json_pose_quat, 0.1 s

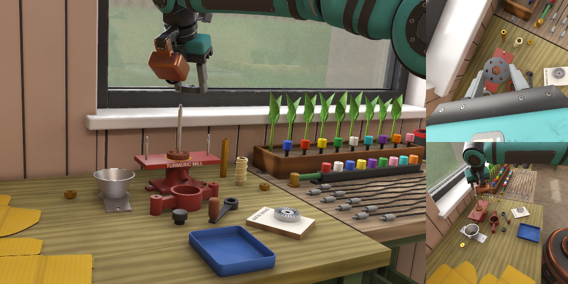R 836 232 249, 32 -30 -90, -67 -74 0, 53. Camera -184 551 372, 91 -34 -23, -34 -94 7
{"arm": {"position": [0.836, 0.232, 0.249], "rotation": [0.082, 0.909, -0.351, 0.209], "gripper": 0.053}}

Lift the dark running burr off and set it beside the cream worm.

{"arm": {"position": [0.806, 0.180, 0.218], "rotation": [0.083, 0.909, -0.351, 0.209], "gripper": 0.043}}
